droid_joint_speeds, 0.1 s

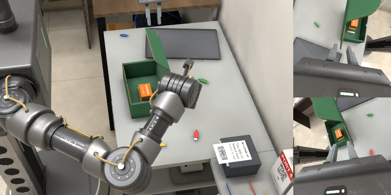R joints 94 45 -72 99 -72 32 -102, 528 -170 238, -5 70 -72, 97 -13 -19, 30. L joints 108 42 -90 98 -71 30 -114, 543 185 231, 1 -52 -86, -100 1 -2, 29. Torso joints 736. Base. Camera 326 -899 1120, 11 62 -78, 99 -16 1

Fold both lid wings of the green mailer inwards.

[0.44, -0.16, -0.55, -0.02, 0.03, -0.11, -0.42, 0.73, 0.01, 0.01, 0.01, 0.02, 0.00, 0.00, 0.02, 0.73, -0.002, 0.000, 0.000, 0.00]
